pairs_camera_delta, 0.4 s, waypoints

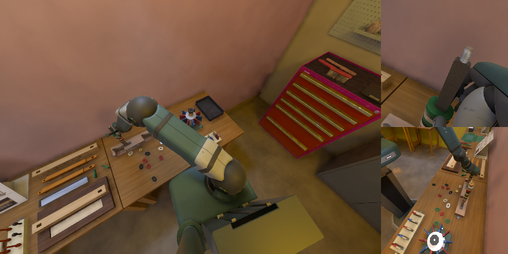R -490 50 890, -33 66 67, -52 -72 45, 12, tips 17 27 106, 17 65 108, 6 43 69. Base. Camera 978, 0 -54 -84

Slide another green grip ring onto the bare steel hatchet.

position x=+0 y=+4 z=+7 rotation rx=+0.0 ry=+0.1 rz=-0.8 grip=-2 thumb thumb_x=+0 thumb_y=+1 thumb_z=-1 index index_x=+0 index_y=-3 index_z=-1 middle middle_x=+0 middle_y=+0 middle_z=+1 | base forward=+0 left=+0 turn_left=+0.0
